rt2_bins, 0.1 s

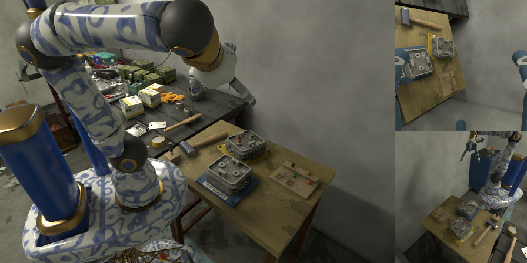R 331 -83 496, 51 60 -61, 86 -33 40, 142, tips 0 -82 147, 71 41 147, -71 41 147. Base. Camera 112 -560 708, 23 79 -56, 95 -31 -5

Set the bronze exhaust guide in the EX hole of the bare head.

0 128 128 128 128 128 128 0 128 128 128 128 128 128 128 128 128 128 128 128
